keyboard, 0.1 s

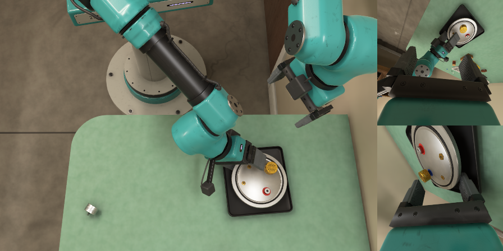R 137 868 226, 67 72 -17, -70 69 16, 77. L 201 659 302, -28 96 -3, 48 11 -87, 94. Camera 1769, -1 94 35, 100 1 0

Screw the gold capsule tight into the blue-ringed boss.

R> a2 w1 x1
